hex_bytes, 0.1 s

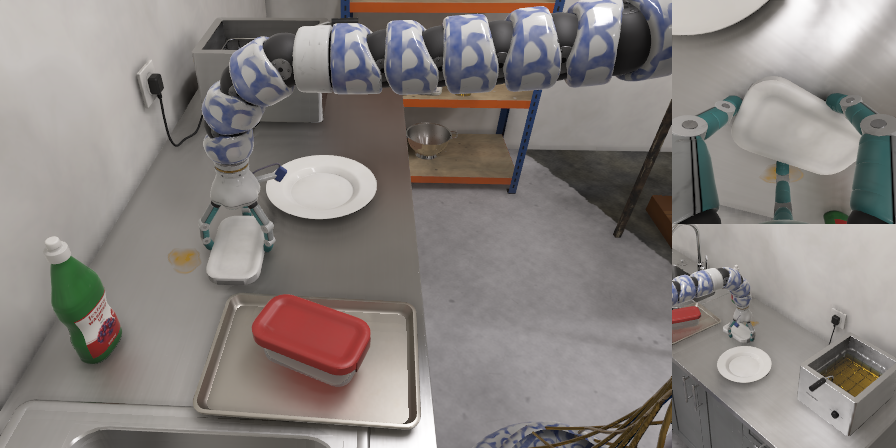R -193 648 760, -3 100 0, -4 0 -100, 105, tips 0 -60 148, 54 29 146, -54 29 147. Camera 669, -1 63 77, 100 1 0

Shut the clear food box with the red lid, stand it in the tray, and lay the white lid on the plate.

8008008008008008005CF800800800800800800800800800
